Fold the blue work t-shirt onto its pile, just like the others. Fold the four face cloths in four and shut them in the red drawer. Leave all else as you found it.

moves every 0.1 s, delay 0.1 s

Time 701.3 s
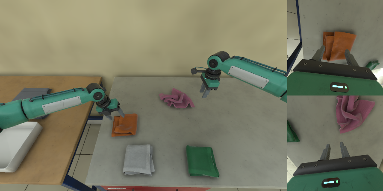C546 R586632376500600500500500600033e635572297 L462657354530595500595470502069e370589300 E500546

L506508499499499514500
L505508499500499513500
L503509499500500509500
L502510499e510501507
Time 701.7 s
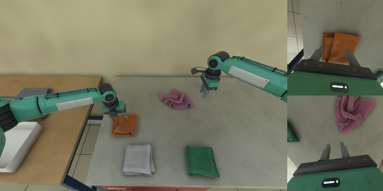C546 R586632376500600500500500600033e635572296 L465661354511599500599489502076e379588308 E500546

L502510499
L501510499
L501511499
L501511499
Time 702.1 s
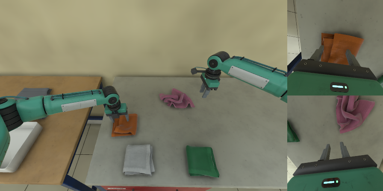C546 R586632376500600500500500600033e635572296 L466666354510600500599490502076e382590309 E500546

L500507499
hold
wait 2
L500501499
L500502499
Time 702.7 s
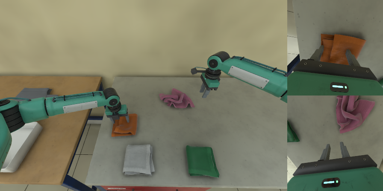C546 R586632376500600500500500600033e635572297 L466668354510600500599490502076e382591309 E500546

hold
hold
L499500499
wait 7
L499500499500500499496
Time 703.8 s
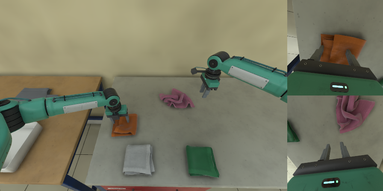C546 R586632376500600500500500600033e635572297 L466669354510600500599490502076e382591309 E500546

hold
L498500498500499499495
L498500498500499499500
L497500498500500499496
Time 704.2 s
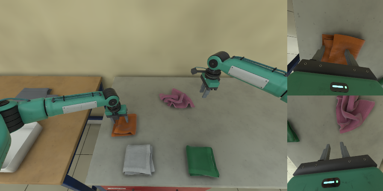C546 R586632376500600500500500600033e635572297 L465668354511599500599489503068e381591309 E500546

L496501498500500499500
L495501498500500499495
L495500498500500498500
L496500498500500498496
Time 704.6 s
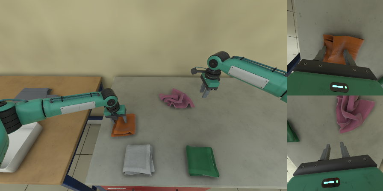C546 R586632376500600500500500600033e635572297 L464669354512599500599488503059e380591308 E500546

L496501498
L496501498500500499496
L496501498
L497501498500499499496
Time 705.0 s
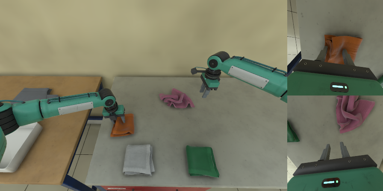C546 R586632376500600500500500600033e635572297 L463669354514599500599486503051e378592307 E500546

L497501498
hold
hold
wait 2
L499498498
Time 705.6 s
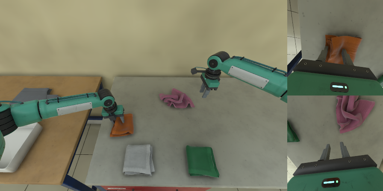C546 R586632376500600500500500600033e635572297 L462669353515599500599485504047e377592306 E500546

L499495498
L498492499
L498489499
L499487499
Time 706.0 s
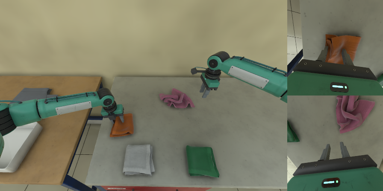C546 R586632376500600500500500600033e635572296 L462667353515599500599485504047e377591306 E500546

L499486499500500499497
L498485500
L497484500
L497482499
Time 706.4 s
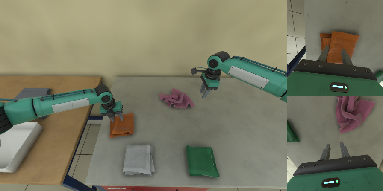C546 R586632376500600500500500600033e635572296 L461660353516599500599484504044e375588305 E500546

L497480499500500500496
L496478499
L496478499
L497485499
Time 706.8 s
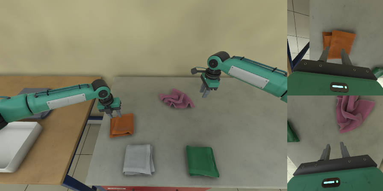C546 R586632376500600500500500600033e635572296 L460651353516599500599484504040e373584305 E500546

hold
hold
hold
hold
L495501502501500495500e493499494
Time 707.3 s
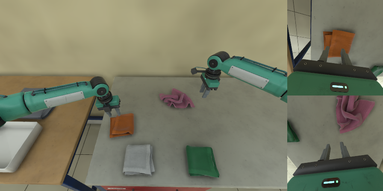C546 R586632376500600500500500600033e635572296 L460650353515599500599485504040e373584305 E500546

L490502506501499489497
L488503507501498486500
L490504506501498485500
L492505506502498486500
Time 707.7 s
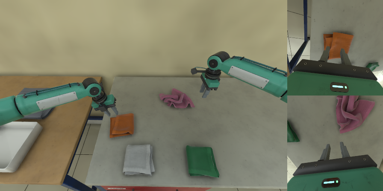C546 R586632376500600500500500600033e636572297 L456652356533594502594467505037e366586298 E500546

L494505506502498486500
L496505505501498486500
L495506505501498486497
L497506504502498486500
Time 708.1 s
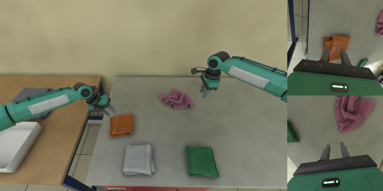C546 R586632376500600500500500600033e635572297 L454654359551586504586449507034e362590291 E500546

L497507503502497486500
L498507503502497485500
L499507503501498485500
L500507502501498486500
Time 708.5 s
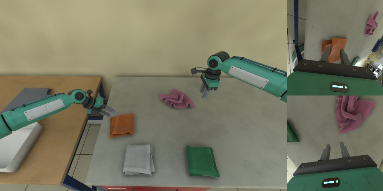C546 R586632376500600500500500600033e635572297 L453657361568573508573432509034e360596285 E500546

L500508502502498487497
L501510501502499490497
L504511500501499493500e506512499
L507510500501499495500
